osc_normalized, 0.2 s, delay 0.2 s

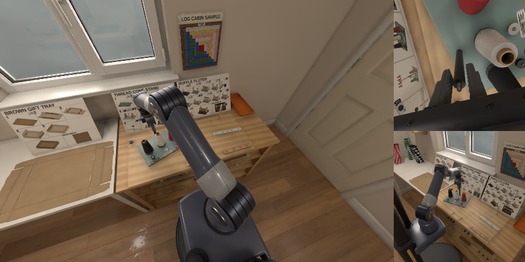R 621 232 888, 0 0 -100, -98 -20 0, 24. Base. Camera 14 131 1533, 60 -19 -78, -31 -95 0

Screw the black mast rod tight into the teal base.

[-0.005, -0.003, -0.001, -0.001, 0.001, 0.624, 0.56, 0.000, 0.000, 0.000]
